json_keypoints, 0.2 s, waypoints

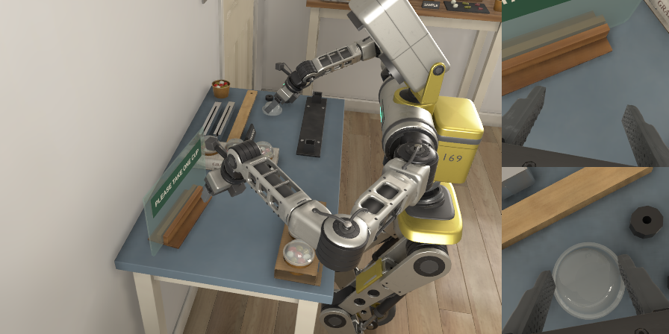R 452 -444 25, 57 -17 -81, -28 -96 0, 64. L 497 213 135, 37 -38 -85, -71 -70 0, 78. Base. Camera 268 1106 909, 13 -79 -60, -98 -18 2
{"right": {"points": [384.2, -424.2, 121.8, 463.7, -403.6, 24.7, 440.2, -484.6, 25.0]}, "left": {"points": [452.4, 258.7, 236.1, 462.1, 178.4, 134.7, 531.9, 247.4, 134.3]}, "base": [0.0, 0.0, 0.000]}

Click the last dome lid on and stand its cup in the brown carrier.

{"right": {"points": [390.4, -426.3, 142.8, 469.8, -407.9, 45.7, 446.4, -485.8, 46.0]}}
